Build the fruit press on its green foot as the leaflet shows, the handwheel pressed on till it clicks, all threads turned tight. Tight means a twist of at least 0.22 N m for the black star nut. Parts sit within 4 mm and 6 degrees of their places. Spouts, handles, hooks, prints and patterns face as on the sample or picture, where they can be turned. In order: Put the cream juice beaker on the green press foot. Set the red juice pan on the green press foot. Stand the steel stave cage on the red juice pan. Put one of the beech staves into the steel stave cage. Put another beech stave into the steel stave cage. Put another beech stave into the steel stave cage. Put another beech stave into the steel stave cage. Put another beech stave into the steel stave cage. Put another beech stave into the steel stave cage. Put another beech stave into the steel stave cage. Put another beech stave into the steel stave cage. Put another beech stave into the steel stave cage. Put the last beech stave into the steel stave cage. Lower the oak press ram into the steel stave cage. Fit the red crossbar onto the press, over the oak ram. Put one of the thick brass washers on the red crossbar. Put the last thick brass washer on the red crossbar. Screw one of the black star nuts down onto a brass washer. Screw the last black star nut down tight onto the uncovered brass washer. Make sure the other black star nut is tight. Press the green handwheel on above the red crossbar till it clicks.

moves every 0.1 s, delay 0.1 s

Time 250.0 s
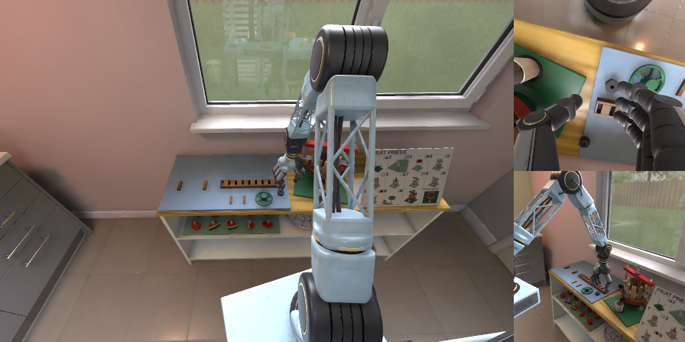C546 R537703423500600500402500479058t500458676i530539678m500539678r470539678e540538360

R487519496500495500500e494510510
R492515497500497501500e496509508
R495510499e498506505
R498506499501499500500e500503503
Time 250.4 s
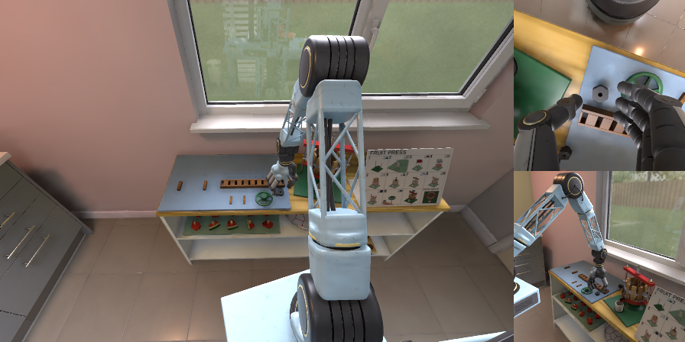C546 R532710421500600499404500472058t500458676i530539678m500539678r470539678e538541363

Re500501502
R500500500500500500500
hold
hold
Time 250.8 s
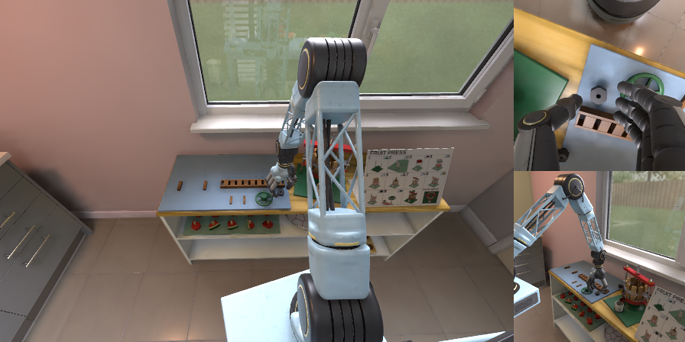C546 R532712421500600500404500471058t500458676i530539678m500539678r470539678e537542364

R501505500t500504500i500497500m500497500r500497500
R501510500t500507500i500493500m500493500r500493500
R501514500t500510500i500490500m500490500r500490500
R500514500t500512500i500489500m500489500r500489500
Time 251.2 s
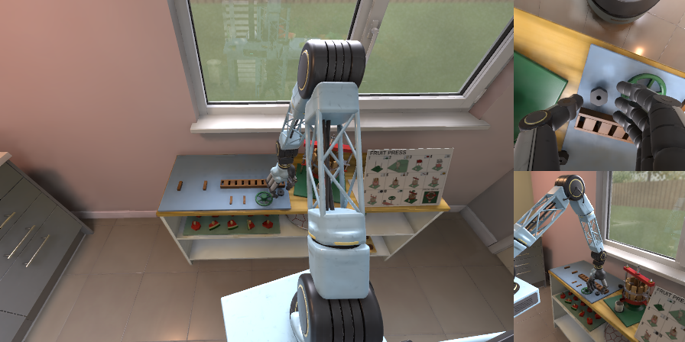C546 R532714421500600500404500472053t500460676i530536678m500537678r470537678e538544366

R500512500t500504499i500499500m500499500r500499500
R500508500t500511497i500495499m500495499r500495499
R500504500t500502500i500498500m500498500r500498500
R500501500t500503500i500498500m500498500r500498500
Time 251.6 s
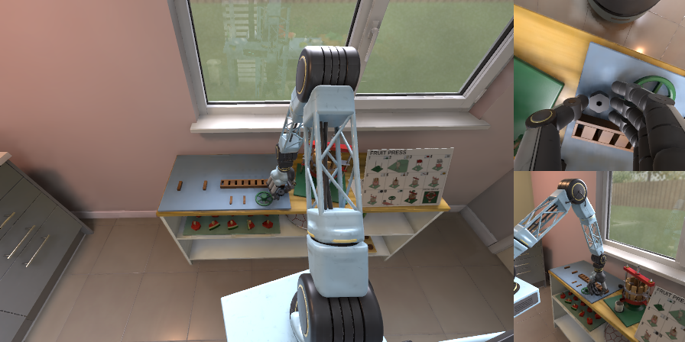C546 R532719421500600500404500472036t500470675i530529678m500529678r470529678e537547369

Rt500510498i500495499m500494499r500495499
Rt500519493i500491497m500490497r500491497
Rt500520492i500490497m500488496r500490497
Rt500519493i500490498m500483496r500491498
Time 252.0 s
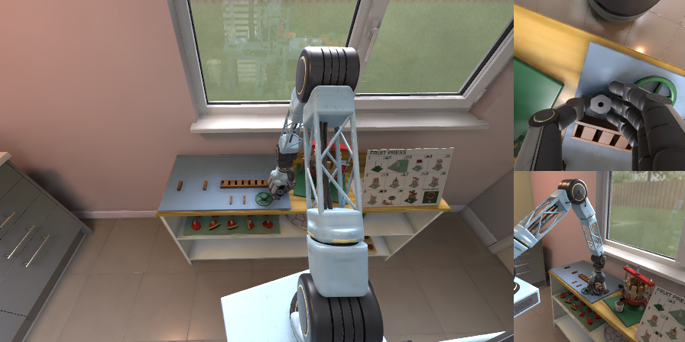C546 R532719422500600500404500472030t500476674i530523677m500529678r470523677e537548369

Rm500480495r500494499
Rt500514495m500477494
R500500500t500511496m500480495
R500495500t500508498i500502501m500482496r500501501
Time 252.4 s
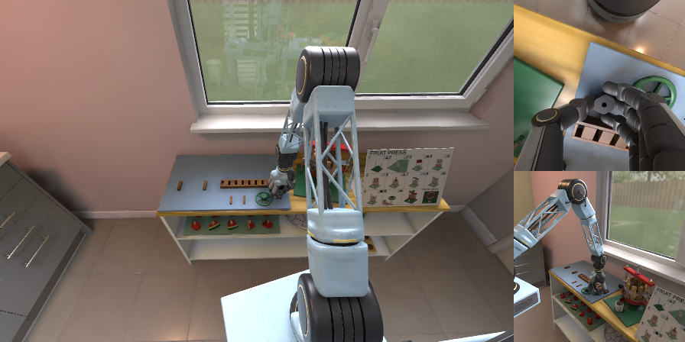C546 R532719422500600500404500472028t500480673i530514675m500532679r470514674e538547369

R500489500t500505500i500504502m500484497r500503502
R499483501500499500500t500502500i500505502m500485497r500505502
R499479503500498500500t500501500i500505501m500488497r500505501
R499473509500493500500t500501499i500504501m500490497r500505501
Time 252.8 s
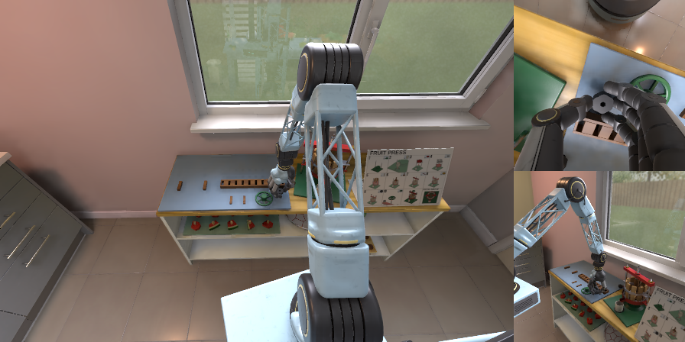C546 R532714422500600500404500471030t500477675i530517676m500530679r470517676e538543365

R498466515500488500500t500501500i500504501m500491498r500504501
R499461519500485500500t500501500m500492498
R502458522500483500500t500503499i500501500m500490497r500501500e510486485
R506456523500482500500t500505498m500491498e511488486
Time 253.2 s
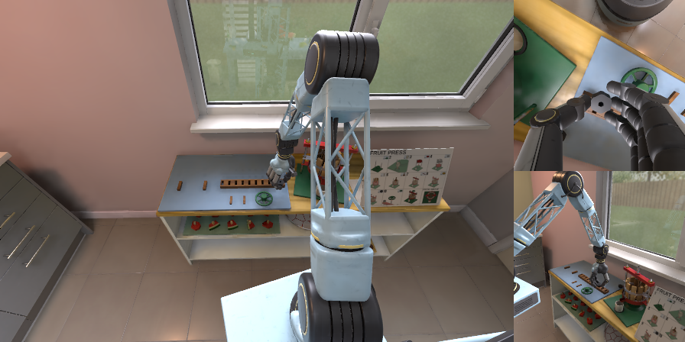C546 R532699429500600500411500454031t500474676i530521677m500528679r470521677e542537359

R509456524500483500500r500499500
R512457524500483500500t500507498i500499500m500491498
R516458524499483500500t500509498i500498500m500489498r500498500
R519459524499483500500m500489497
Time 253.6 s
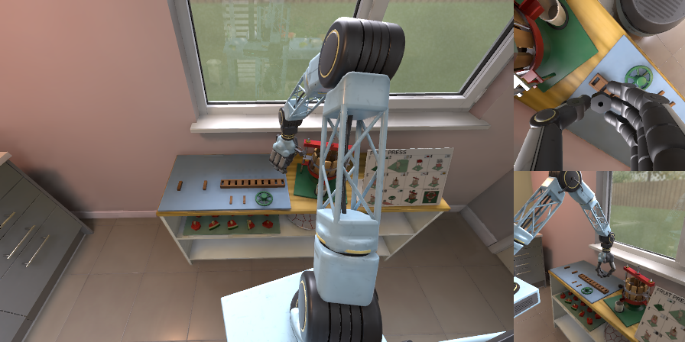C546 R535681437500600500425500434030t500475675i530521677m500528679r470521677e547533354

R522459524500483500500t500507498m500489497
R524460523500484500500t500505498i500501500m500490497
R526463523500485500500t500503499m500491497r500501500
R528468523500485500500t500502500i500502501m500492498r500502501
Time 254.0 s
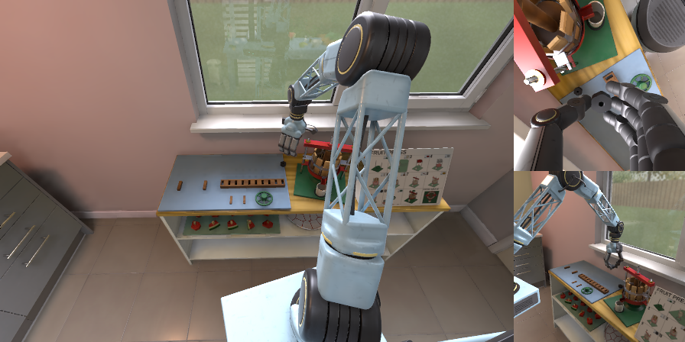C546 R544663448500600500444500417030t500475676i530519677m500529679r470520677e554531352

R528474521500486500500t500502500i500502501r500503501
R526483518500488500500m500493499
R522491515501491500500t500502499m500494499
R517496511501494500500i500501500
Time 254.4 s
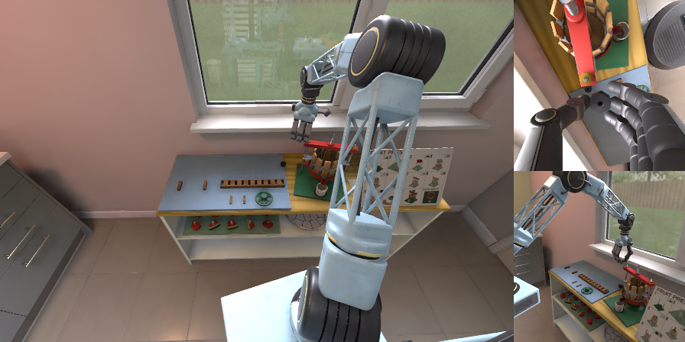C546 R556652456500600499463500407031t500474676i530521678m500528679r470522678e561534353

R511497507500496500500m500495499r500501500
R505499503500498500500i500501500
hold
Rt500504499m500494498
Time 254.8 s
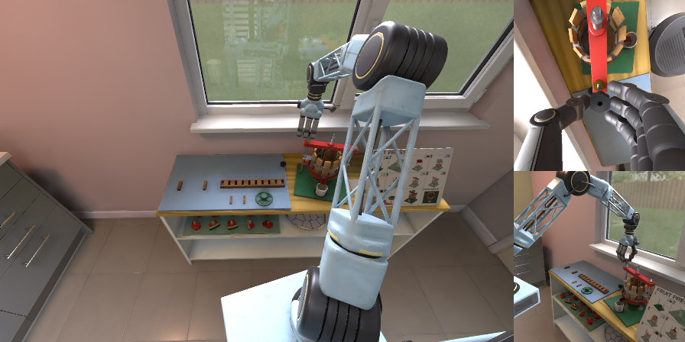C546 R562651460500600500469500405031t500473676i530522678m500528679r470523678e564536354

Rt500505499i500499500r500499500
R500500500m500493498
R504502499t500506498
R508504499499500500500t500505499
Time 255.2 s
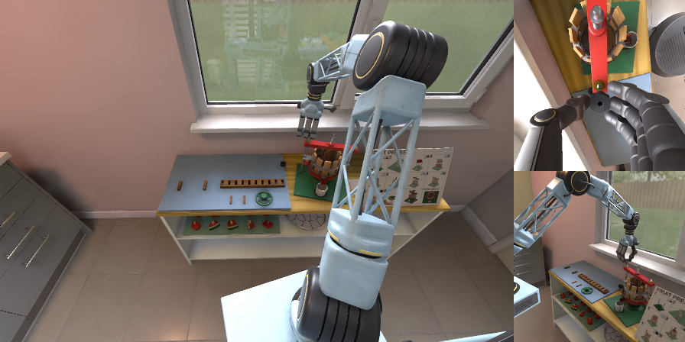C546 R562651460500600500469500405031t500473676i530522678m500527679r470522678e564536354

R509506499t500504499m500494499
R507507499499500501500t500503499i500501500
R503506499m500495499r500501500
R501505500t500502499
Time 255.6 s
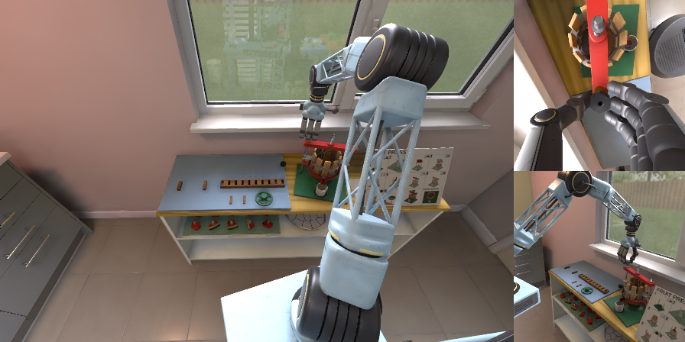C546 R565653459499600498469498405031t500474676i530522678m500528679r470522678e567537355

R500505500
R500505499
Rt500505499i500499500m500493498r500499500
R500501500t500506498i500498499
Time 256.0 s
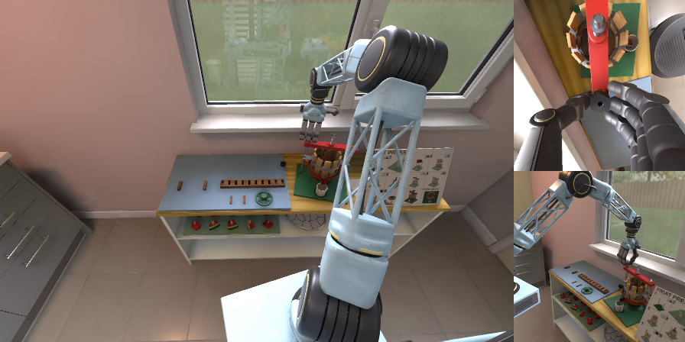C546 R565655459499600499469498405031t500473676i530522678m500528679r470523678e567538355

Rt500507498r500498499
Rm500493498
Rt500505499r500499500
R500501499m500492498
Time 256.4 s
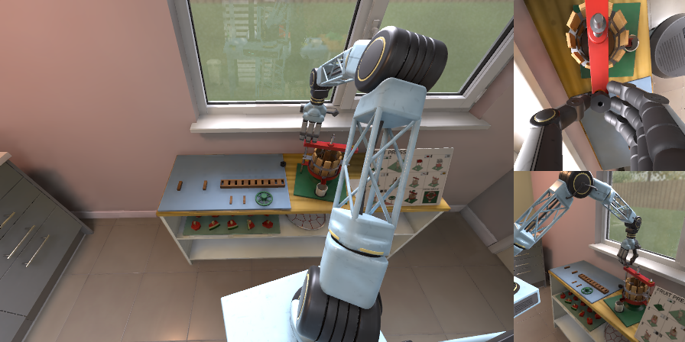C546 R565656459499600499469498405030t500474676i530521677m500528679r470521677e567538356

R500501498501502499500
R500501498502511499500m500493498
R499500498501521500500i500501500r500501500
R500500499500533500500t500504498m500495498
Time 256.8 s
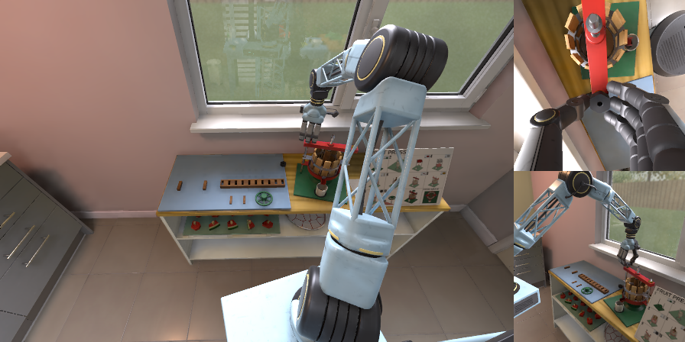C546 R565656459500600500463500407030t500473676i530521677m500527679r470521678e566537355

R500500499499543500500t500504499m500496499
R499500499500547500500t500505499m500495499e479497502
R500500499500547499500t500508498i500499500m500494499r500499500
R500500499500547499500t500511496i500497499m500493498r500497499
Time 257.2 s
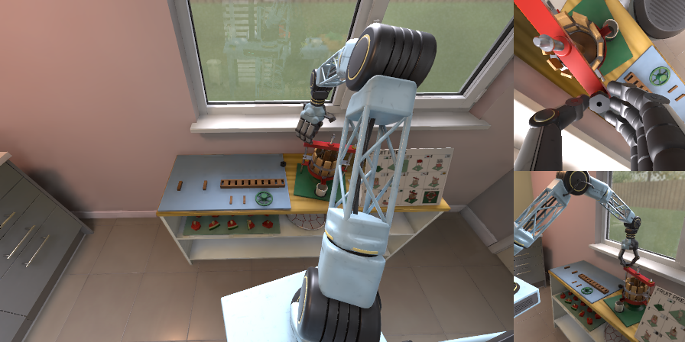C546 R565656459500600500418500443031t500472676i530522677m500526679r470522678e559536355

R500500500500547500500
R499500499500547500500t500509497i500499500r500499499
R498500499499548500500t500508498
R498500500499548500500m500492498
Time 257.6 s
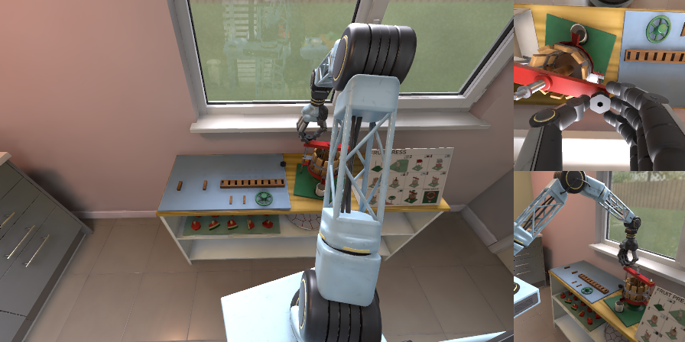C546 R566656459500600500400500510030t500474676i530519676m500527679r470520677e552535356

R499500500500547500500t500509497
R499500500500547499500
R499500500500547499500
R499500500500547500500i500499500
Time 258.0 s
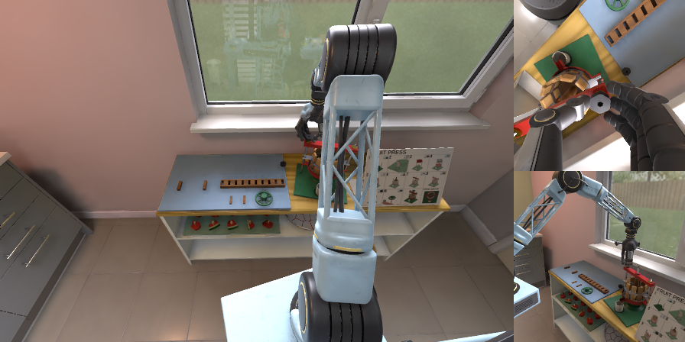C546 R566656459500600500431500572030t500474676i530520677m500527679r470520676e545536358

R499500500500547500500
R499500501500547500500
R499500501500547499500e479504504
R499500501500546499500
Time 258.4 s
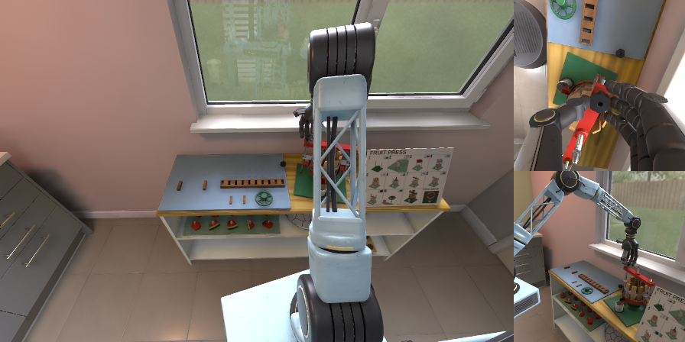C546 R565656458500600500495500600030t500474676i530519677m500527679r470520676e538536359

R499500501500546500500
R500500501500547500500
R500500501500547500500
R500500501500547499500
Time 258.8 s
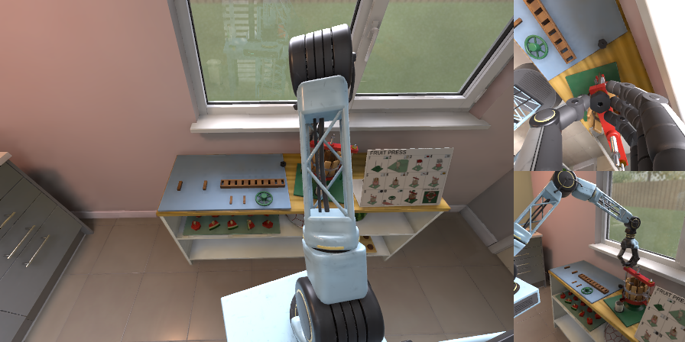C546 R565656459500600500568500574030t500474676i530519677m500527679r470520676e528539361

R501500501500547500500
R501500501500546500500e480509505
R501500500500546500500
R501500500500547499500
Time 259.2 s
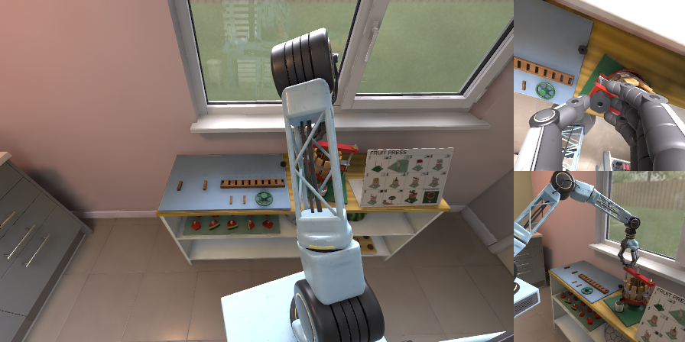C546 R565656459500600500598500521030t500474676i530519677m500527679r470520676e522541362

R501500500500547500500
R501500500500546500500
R502500500500545500500
R501500499500545500500
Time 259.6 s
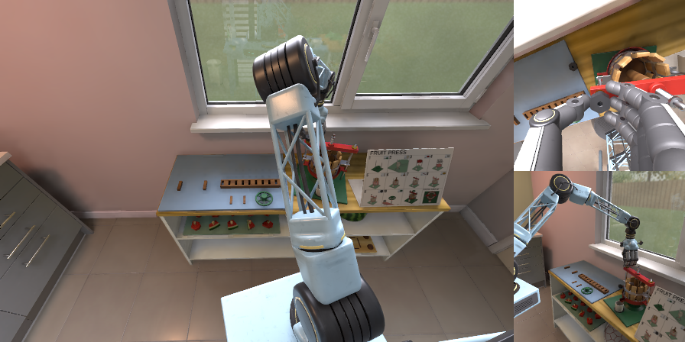C546 R565656459500600500588500453030t500474676i530519677m500527679r470520676e514545364

R501500499499545500500
R501500499499545500500e482514506
R501500499500545499500
R501500499500544499500
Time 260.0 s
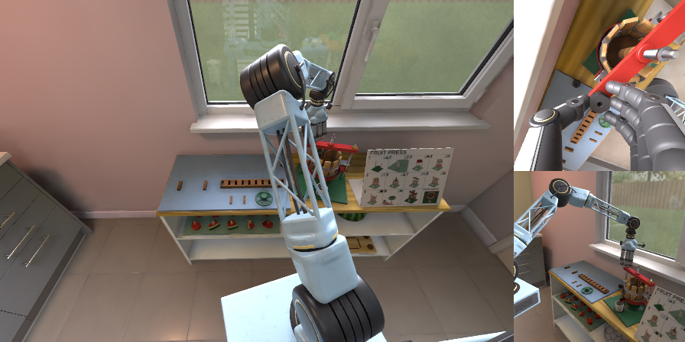C546 R565657459500600500539500408030t500474676i530519677m500527679r470520676e507550366

R501500498500538500500
R501500498500531500500
R501500498500519500500
R501500499500507500500t500510497m500492498r500499500
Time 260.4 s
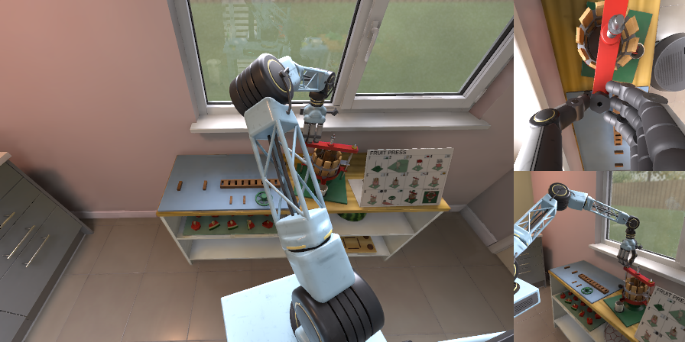C546 R565657459500600500479500402030t500474676i530519677m500527679r470520676e501555368

hold
hold
R500500498499498500500t500506498m500494499
R500500498499497500500t500501500m500499500
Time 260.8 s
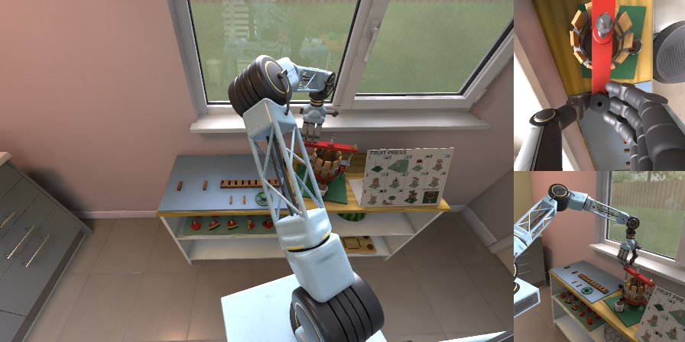C546 R565657459500600500476500403030t500474676i530519677m500527679r470519676e501556368

R500500498500497500500t500499500m500501500r500501500
R500500499500496500500i500501500r500502500
R500500499500488500500i500502500m500501500
R500500499500478500500t500500499m500502500r500502500
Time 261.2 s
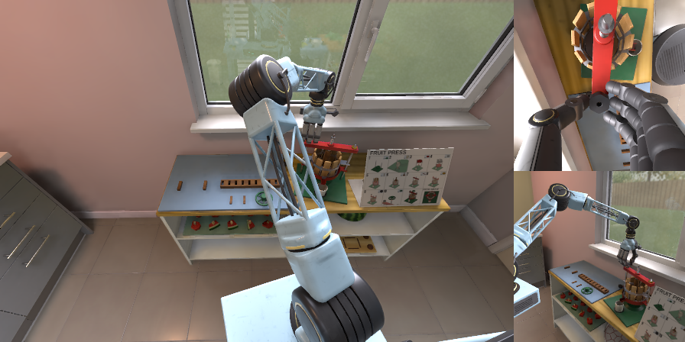C546 R565657459500600500480500402033t500471676i530519677m500528679r470520676e502555368

R500500499500468500500t500497500i500505500m500504500r500504500e509492497
R500500500500460500500t500493500i500511501m500507500r500510501
R500500500500456500500t500492500i500511501m500505500r500510502
R500499499500454501500t500495500m500502499r500508501
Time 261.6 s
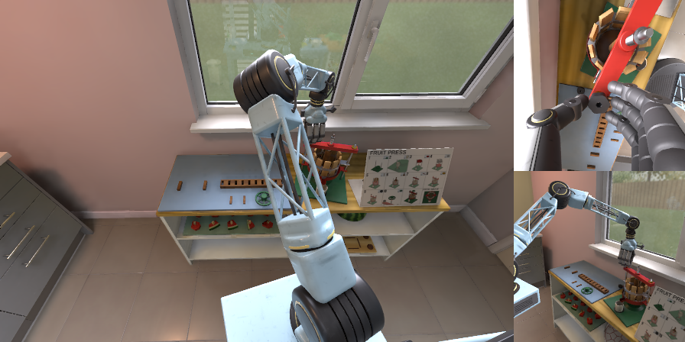C546 R565657459500600500524500403040t500468676i530525677m500532679r470525677e506552366

R500499499500454501500t500499499
R500499500500454500500t500501500i500502500r500502500e514490496
R500500500500454500500
R499500500500455500500
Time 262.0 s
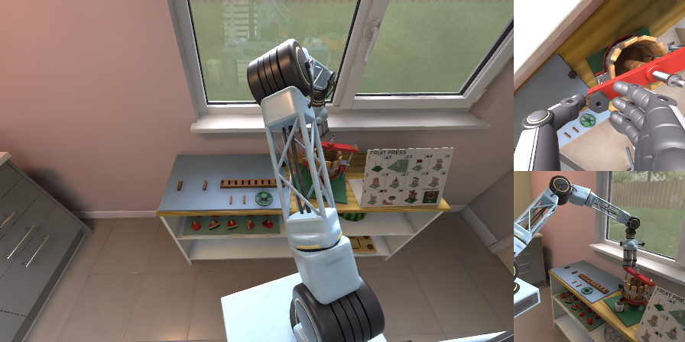C546 R565656459500600500581500441046t500464676i530532678m500534678r470532678e513546364

R501500500500455500500
R500499500500454500500
R499499500500454501500
R500500500500455501500
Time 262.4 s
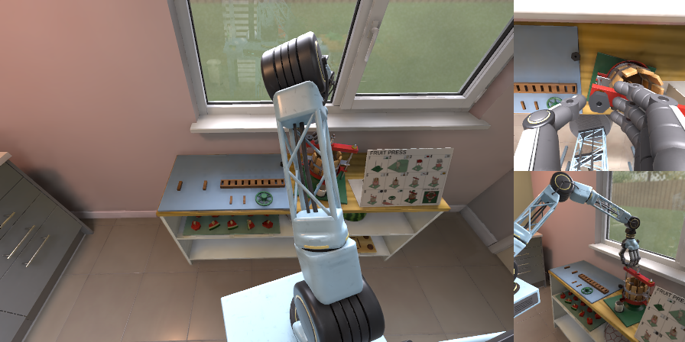C546 R565657459500600500600500507046t500465676i530533678m500534678r470532678e520542362

R501500500500455500500
R500500500500454500500
R500499500500454501500e515495497
R501499500500454501500
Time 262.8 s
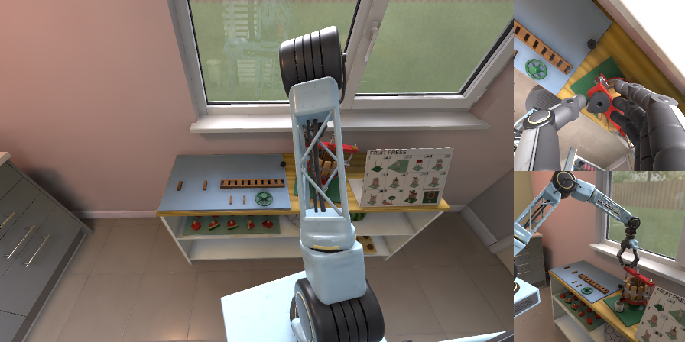C546 R565657459500600500573500569045t500465676i530533678m500534678r470532678e528539361

R500500500500454500500
R500500500500455500500
R500500499500455500500
R500500500500454500500
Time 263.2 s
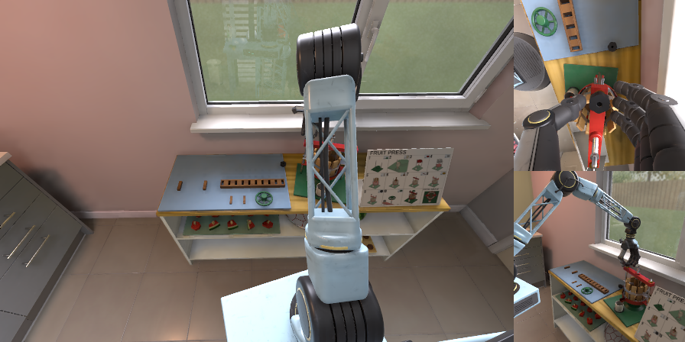C546 R565657459500600500512500599045t500465676i530533678m500534678r470532678e535537359

R500500500500454501500
R500500500500454501500
R500500500500455500500
R499499500500455500500
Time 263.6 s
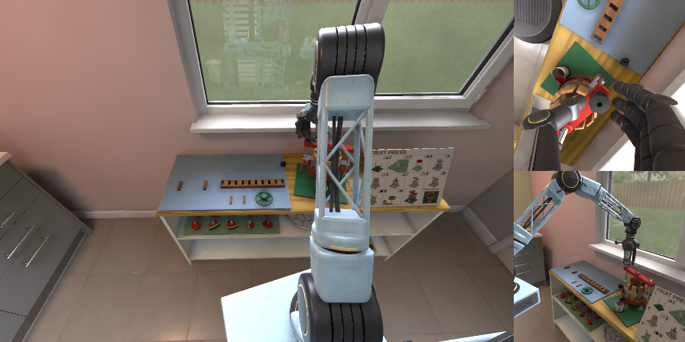C546 R565657459500600500445500584045t500465676i530533678m500534678r470532678e543536358

R499500500500454500500
R501500500500454500500
R501500500500454500500
R500499500500455501500e514500498
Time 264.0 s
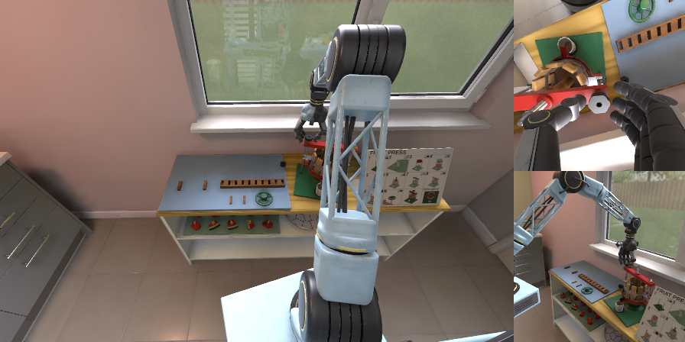C546 R565657459500600500404500529045t500465676i530533678m500534678r470532678e550535357

R500500500500458501500
R500500500500465500500
R500500500500476500500
R500500500500489500500
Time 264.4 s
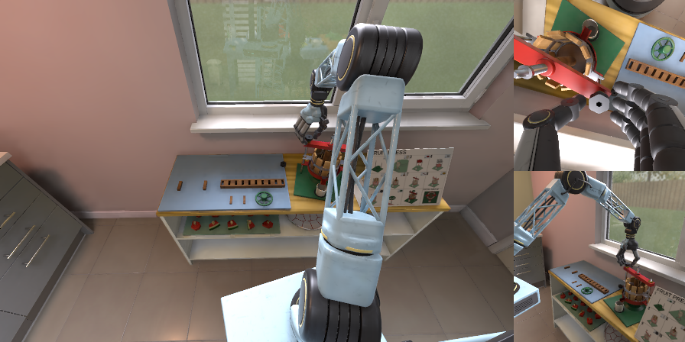C546 R565657459500600500405500468045t500465676i530533678m500534678r470532678e556536356

R499500500
hold
hold
R500500500500502500500t500503500i500498500m500498500r500498500
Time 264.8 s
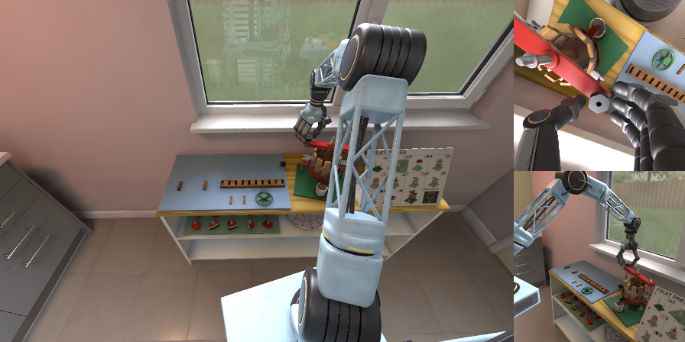C546 R565657459500600500409500459045t500465676i530533678m500534678r470532678e557536356

R500500500500503500500t500505500i500495500m500494500r500495500
Rt500505500m500491500
Rt500505500i500496500m500495500r500496500
Rt500505500i500496500m500495500r500496500
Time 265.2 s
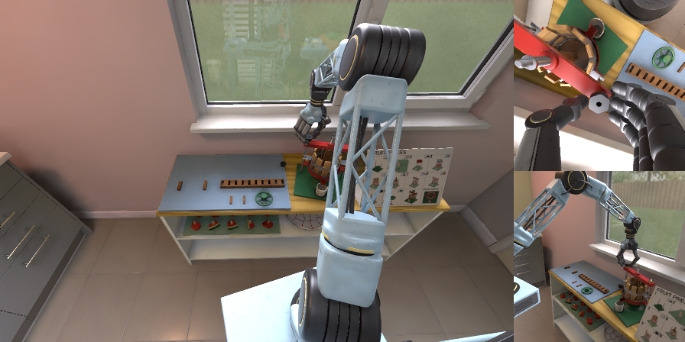C546 R565657459500600500408500461037t500468676i530529678m500529678r470529678e557536356

R500500500500502500500t500505500i500496500m500500501r500496500
R500500500500511500500t500504499i500499500m500498500r500499500
R500500500500522500500t500512496i500496499m500493498r500496499
R499500499500534500500t500520492i500492497m500487496r500492497
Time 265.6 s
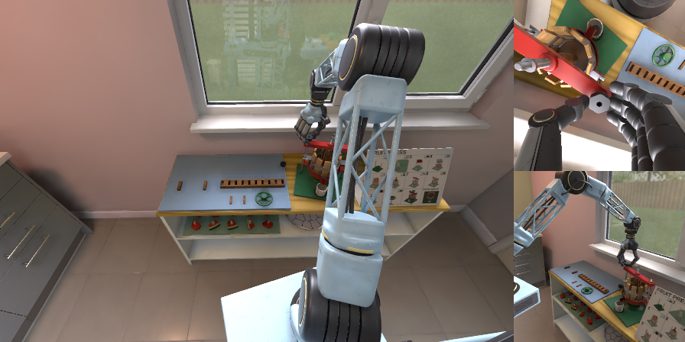C546 R565657459500600500405500468032t500472676i530525678m500527679r470525678e556536356

R499499499500542500500t500521492i500491497m500487496r500491497
R499499499500545500500t500522492i500492498m500485496r500492498
R498499499500546500500t500519493m500484495
R498499500500546500500t500517494i500498500r500499500
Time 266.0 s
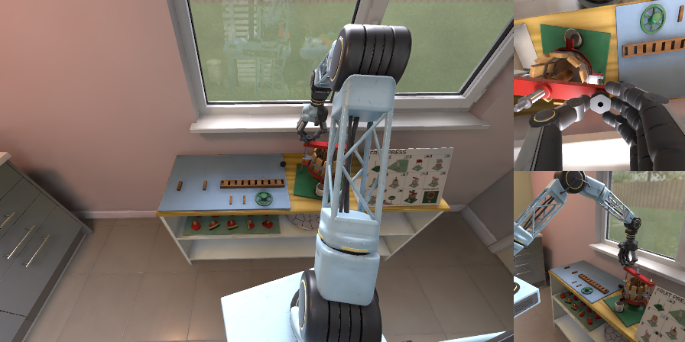C546 R566657459500600500403500525029t500475675i530517675m500527678r470517675e550536357

R497499500500546499500t500513496i500502501m500487497r500502501
R497499500499546499500t500510497i500504501m500489497r500504501
R497499501500546500500t500508498i500505502m500490498r500505502
R498500501500546500500t500505498i500505501m500492498r500505501
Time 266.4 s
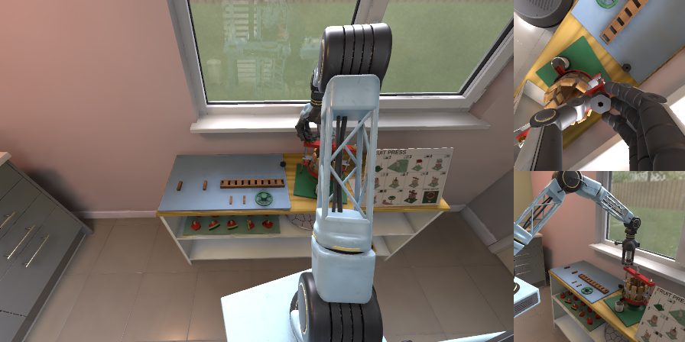C546 R566657458500600500441500581029t500475675i530517675m500527679r470517675e543536358

R498500501500546500500t500505498i500504501m500493498r500504501
R499500501500546500500m500492498e479505504
R499500500500546499500t500507498i500501500m500492498
R499500500500546499500t500512496i500498499m500489497r500497499
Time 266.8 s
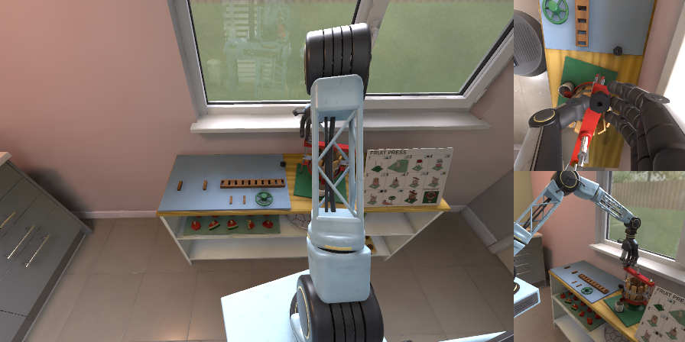C546 R565657459499600500506500600030t500473676i530521677m500527678r470521677e536537359

R499500501500546500500t500516495i500495499m500487497r500495499
R499500501500546500500m500487496
R500500501500546500500
R500500501500546500500t500512496i500500501m500489497r500500501
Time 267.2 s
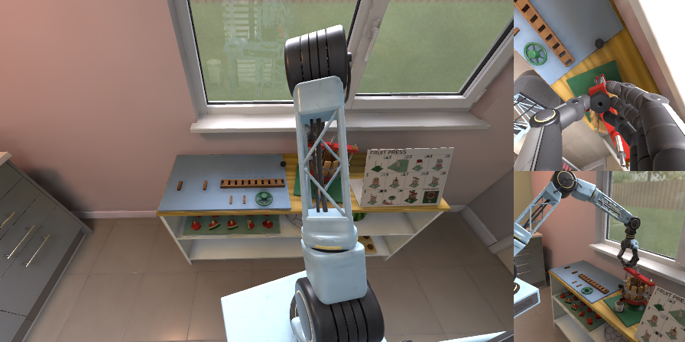C546 R565657459500600500568500573029t500474676i530518676m500527679r470518676e528539361

R501499501500546500500t500509498i500502501m500490498r500502501
R501500501500546499500t500506498i500503501m500491498r500503501
R501500501500546499500t500504499i500504501m500492498r500504501
R501500500500546500500t500502499i500504501m500493498r500504501
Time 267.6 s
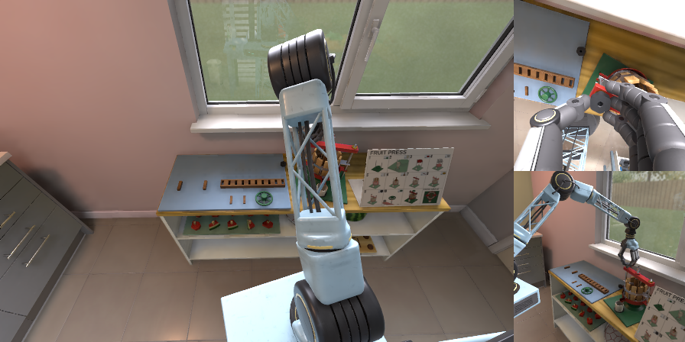C546 R565657459500600500599500513030t500474676i530519677m500527679r470519677e521542362

R501500500500546500500i500504501
R501500500500546500500i500502500r500502500e480512506
R501500500500546500500t500506498i500500499m500492498r500500499
R500500500500545500500t500511497i500497499m500491497r500498499
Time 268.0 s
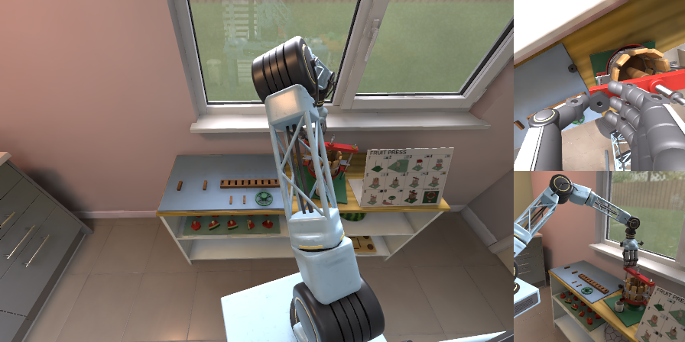C546 R565657459500600500585500447031t500472676i530523678m500526679r470522678e513546364

R501500500500545500500t500514496i500495499m500488497r500495499
R501500500500546499500t500516495i500495499m500487496r500495499
R501500499499546499500t500514495i500497499m500488496r500497499
R501500499500545500500t500511497i500499500m500489497
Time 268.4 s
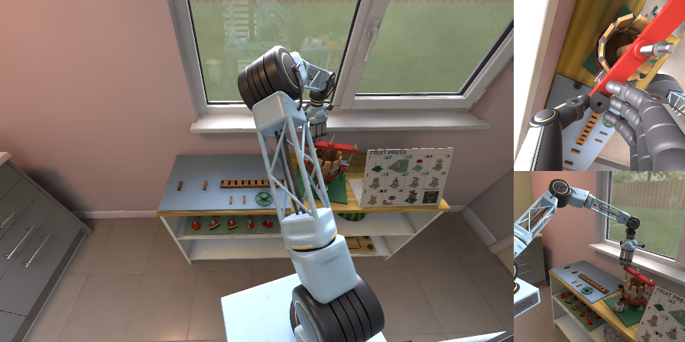C546 R565657459500600500531500405029t500474676i530519676m500527679r470518676e506551366

R501500499500543500500t500508498i500502501m500491498r500502501e484514505
R501500498500537500500t500506498i500503501m500491498r500503501
R500500499500527500500t500505498i500503501m500492498r500504501
R500500498500514500500t500504499i500503501m500493498r500503501
